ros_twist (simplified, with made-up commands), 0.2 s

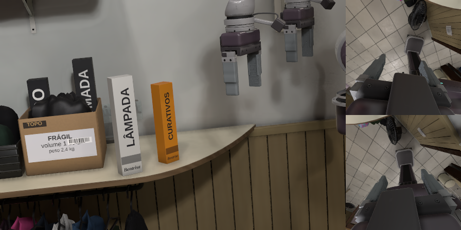R 291 -12 247, 1 1 -100, 2 -100 -1, 94. L 294 290 222, 0 0 -100, 0 -100 0, 94. Camera -343 1411 449, 59 -78 -21, -81 -58 -9

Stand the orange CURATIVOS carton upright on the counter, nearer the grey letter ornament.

right_twist: {linear: {x: 0.086, y: 0.063, z: -0.003}, angular: {x: 0.21, y: -0.26, z: 0.44}}
right_gripper: {position: 0.090}
left_twist: {linear: {x: 0.000, y: 0.000, z: 0.000}, angular: {x: 0.00, y: 0.00, z: 0.00}}
left_gripper: {position: 0.094}
